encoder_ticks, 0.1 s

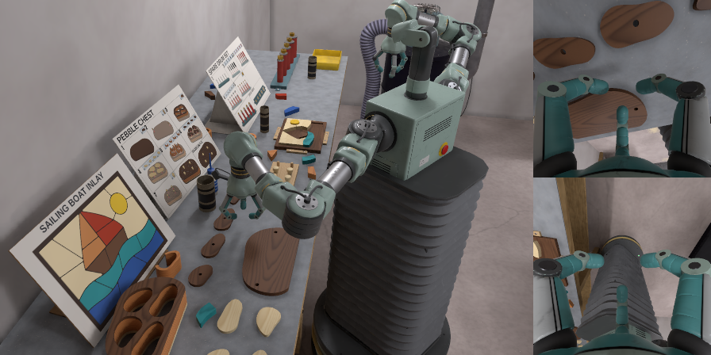R joints 129 68 -100 116 -116 136 -16, 360 -359 225, 0 0 -100, -97 -26 0, 55, tips 0 -35 137, 31 18 137, -31 18 137. L joints 103 112 -91 125 -132 126 -73, 210 530 67, 1 -1 -100, 75 -67 2, 42, tips 0 29 133, 25 -14 133, -25 -14 133. Torso joints 326. Base. Camera -705 1268 981, 62 -56 -55, -67 -74 0
3519,2824,907,3370,728,3596,1868,55,0,-35,137,31,18,137,-31,18,137,3222,3323,1014,3473,551,3484,1220,42,0,29,133,25,-14,133,-25,-14,133,326,0,0,2048

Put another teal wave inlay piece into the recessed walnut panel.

3520,2823,906,3369,727,3597,1867,55,0,-35,137,31,18,137,-31,18,137,3175,3392,1060,3355,522,3486,1077,42,0,29,133,25,-14,133,-25,-14,133,326,0,0,2048
